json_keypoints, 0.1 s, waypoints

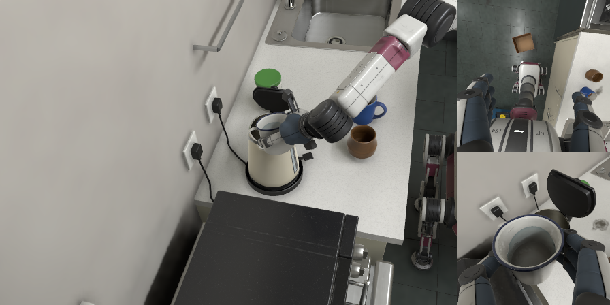R 502 -703 279, -38 -61 -69, -81 59 -8, 74, tips 0 -51 145, 23 38 146, 0 40 146, -23 41 147. L 388 -39 484, 0 0 -100, 0 -100 0, 126, tips 0 76 145, 23 -74 147, 0 -74 147, -23 -74 147. Camera 1272 -479 1172, -58 -28 -76, -28 95 -13
{"right": {"points": [547.6, -629.1, 361.9, 539.6, -730.4, 282.6, 464.0, -675.4, 275.5], "thumb": [0.0, -51.0, 144.8], "index": [23.0, 38.4, 146.4], "middle": [0.0, 40.4, 146.5], "ring": [-23.0, 40.6, 146.6]}, "left": {"points": [388.4, -38.8, 603.7, 388.5, -111.8, 483.7, 388.4, 34.3, 483.7], "thumb": [0.0, 75.7, 144.9], "index": [23.0, -74.1, 146.5], "middle": [0.0, -74.1, 146.5], "ring": [-23.0, -74.1, 146.5]}}

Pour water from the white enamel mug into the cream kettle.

{"right": {"points": [524.5, -648.2, 382.3, 525.4, -732.9, 288.4, 461.8, -685.4, 279.0], "thumb": [0.0, -21.2, 141.0], "index": [23.0, 23.2, 144.4], "middle": [0.0, 23.0, 144.4], "ring": [-23.0, 23.1, 144.4]}, "left": {"points": [387.5, -38.5, 604.0, 387.7, -111.6, 484.0, 387.6, 34.5, 484.0]}}
